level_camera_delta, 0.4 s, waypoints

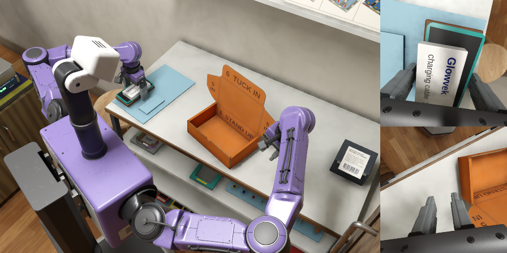R 255 959 689, -17 97 20, -65 -26 72, 28. L -231 1105 1114, 0 100 0, -75 0 66, 92. Base. Camera 1131, 0 77 64, 100 0 0

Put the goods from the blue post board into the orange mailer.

R500500500 L500500500500500500495 B500500500
